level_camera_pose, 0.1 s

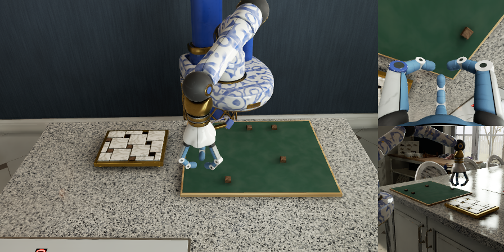R 1 638 733, 0 100 0, -14 0 -99, 26, tips 0 -21 132, 19 10 133, -18 11 133. Base. Camera 694, -3 56 82, 100 5 0
R500660433500600500486500401026t500500500i500500500m500500500 B500500500

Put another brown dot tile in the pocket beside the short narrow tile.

R512660429501600500486500401026i499499500
